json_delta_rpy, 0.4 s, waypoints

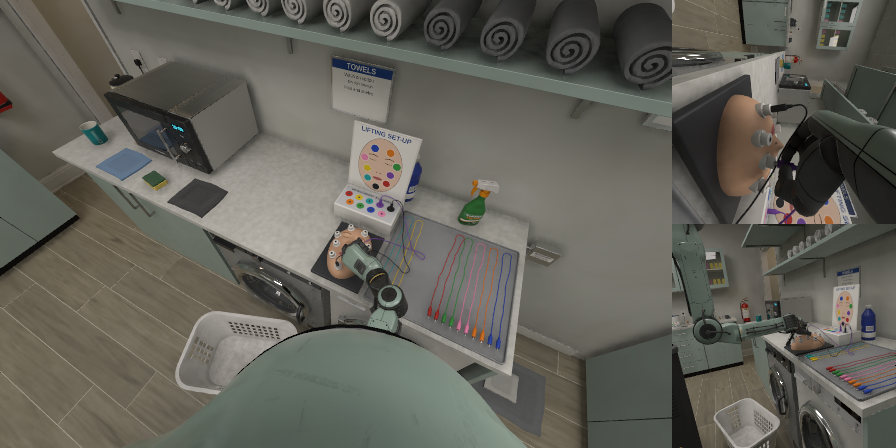R 615 -21 110, 85 -15 -51, 29 93 22, 0, tips 20 46 129, 24 69 132, 8 54 76, -14 51 67. Base. Camera 104 8 911, 60 7 -80, 11 -99 0

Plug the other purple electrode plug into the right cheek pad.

{"arm": {"position": {"x": -1.1, "y": 2.0, "z": -9.8}, "rotation": {"roll": 0.0, "pitch": 0.3, "yaw": 0.1}, "thumb": {"thumb_x": 6.0, "thumb_y": 23.0, "thumb_z": -14.0}, "index": {"index_x": 6.0, "index_y": -24.5, "index_z": -17.0}, "middle": {"middle_x": 0.0, "middle_y": 0.0, "middle_z": -0.1}, "ring": {"ring_x": 0.0, "ring_y": 0.0, "ring_z": -0.1}}}
